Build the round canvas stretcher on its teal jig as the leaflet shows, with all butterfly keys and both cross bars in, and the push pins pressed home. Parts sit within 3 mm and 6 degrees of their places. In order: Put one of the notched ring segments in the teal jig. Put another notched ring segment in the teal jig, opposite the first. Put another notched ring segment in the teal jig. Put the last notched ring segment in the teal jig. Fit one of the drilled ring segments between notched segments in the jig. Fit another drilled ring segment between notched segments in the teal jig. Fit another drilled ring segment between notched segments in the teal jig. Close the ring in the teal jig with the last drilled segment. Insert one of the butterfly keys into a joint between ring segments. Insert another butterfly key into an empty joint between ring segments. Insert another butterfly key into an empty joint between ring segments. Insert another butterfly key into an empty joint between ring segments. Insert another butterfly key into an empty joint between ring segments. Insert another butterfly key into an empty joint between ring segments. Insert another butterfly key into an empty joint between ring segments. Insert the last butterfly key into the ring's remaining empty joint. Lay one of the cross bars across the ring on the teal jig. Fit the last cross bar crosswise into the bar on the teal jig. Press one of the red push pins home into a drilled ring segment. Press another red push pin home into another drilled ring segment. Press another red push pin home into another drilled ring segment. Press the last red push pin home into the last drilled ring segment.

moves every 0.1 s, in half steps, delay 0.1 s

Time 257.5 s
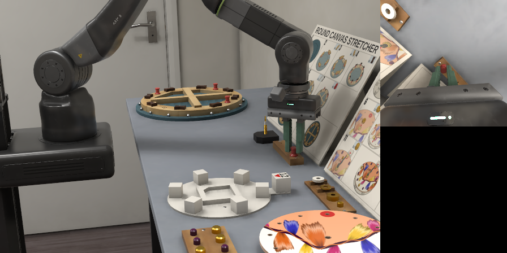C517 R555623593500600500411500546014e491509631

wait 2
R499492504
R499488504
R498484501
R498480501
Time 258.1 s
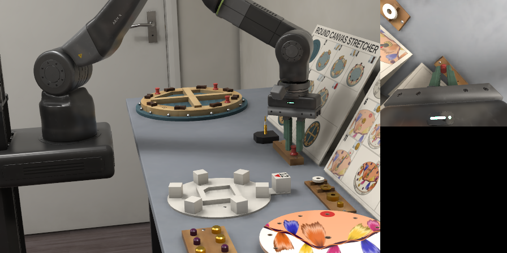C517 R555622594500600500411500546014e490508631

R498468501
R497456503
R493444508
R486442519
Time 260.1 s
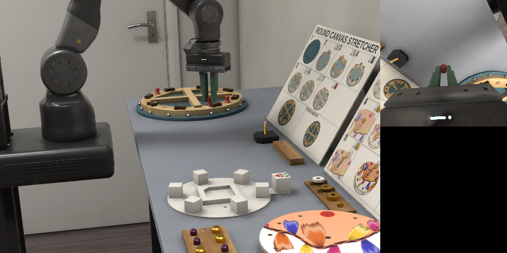C517 R506608666500600500411500546014e446478666

R437498592
R437498592
R437498592
R438500590
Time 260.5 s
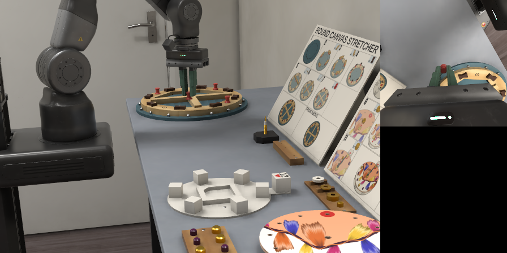C517 R493608684500600499411501546014e438476670

R440500589
R443500585
R454508570
R467520549
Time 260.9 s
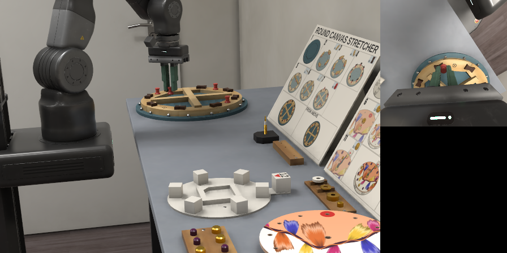C517 R480608703500600499411501546014e432476675

R484532525
R495536509
R499530502
R501518498
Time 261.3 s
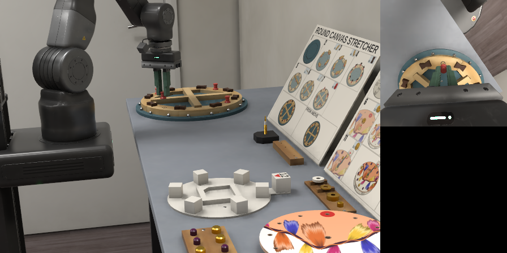C517 R476614710500600500411500546014e434478682

R501508498
hold
hold
hold
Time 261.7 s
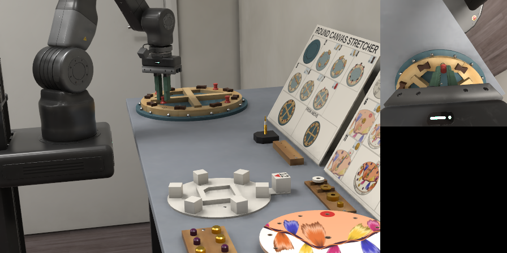C517 R476617710500600500411500546014e436479684

hold
hold
R501500496
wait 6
R502502499
R502506499
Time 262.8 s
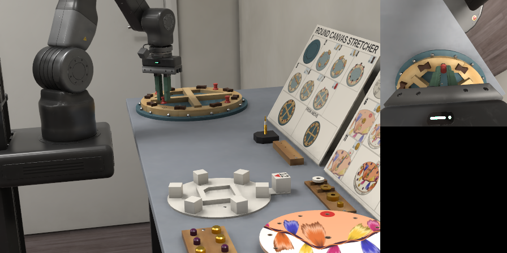C517 R476617710500600500411500546014e437479684

R502508501
R500508500
R499506498
R499506498
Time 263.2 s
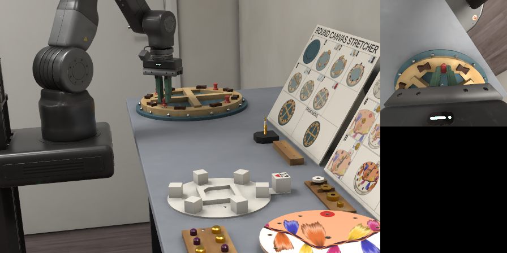C517 R476619710500600500411500546014e438479686

R499508498
R499508498
R499508498
hold
hold
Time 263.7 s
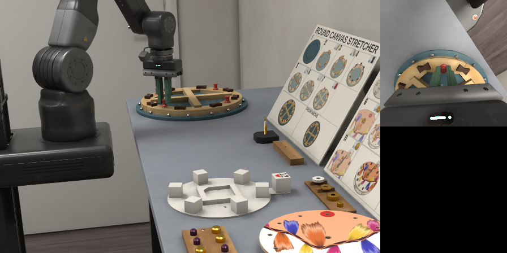C517 R476619710500600500411500546014e438480686

R499510498
R499514498
R499518498
R499522498
R499518498
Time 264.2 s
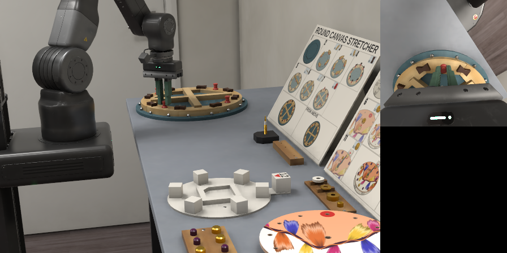C517 R476621710500600500411500546014e439480688

R499514498
R499504498
R499498498
R499496498
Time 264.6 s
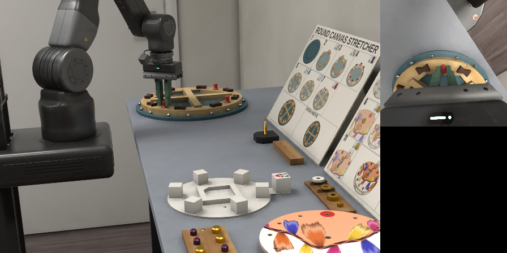C517 R476621710500600500411500546014e439480688

hold
hold
hold
R499498498500500500510
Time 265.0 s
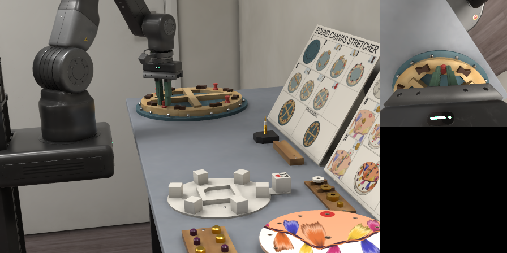C517 R476621710500600500411500546014e439480688

R499498498500500500509
hold
hold
hold
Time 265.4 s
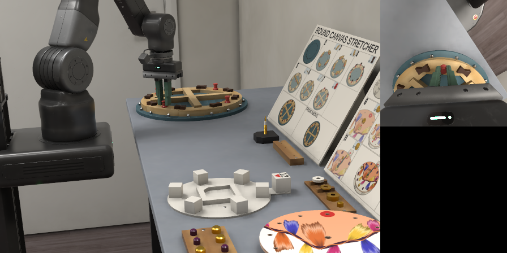C517 R476621710500600500411500546023e439480687

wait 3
R501494498
R501482498
R500458500
R498436499500500500540
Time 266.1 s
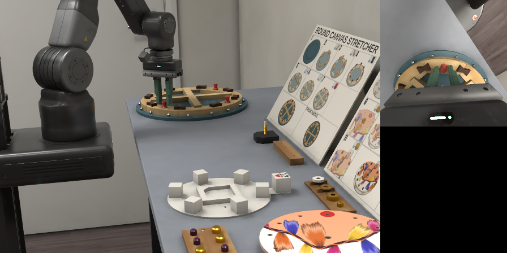C517 R476618710500600500411500546023e436478683

R499416498500500500540
R499406498500500500540
R501412498500500500540
R501428498500500500537
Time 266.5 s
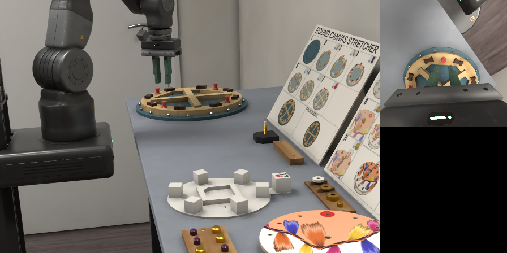C517 R476599710500600501411500546044e424474668

R500452500
R500476500
R500492500
hold
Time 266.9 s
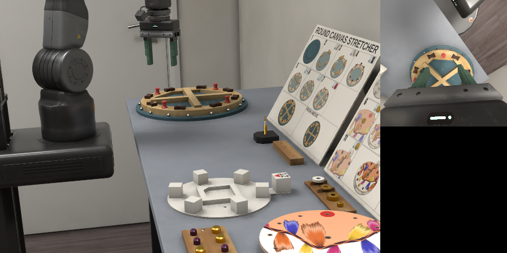C517 R476590710500600501411500546070e421473664

hold
hold
hold
hold
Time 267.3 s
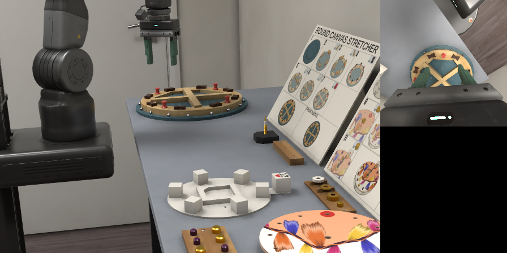C517 R476590710500600500411500546070e421473664

hold
hold
hold
hold
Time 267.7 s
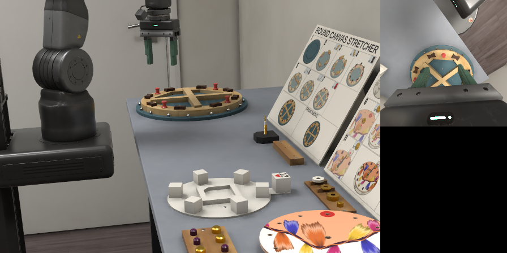C517 R476590710500600500411500546070e421473664

done
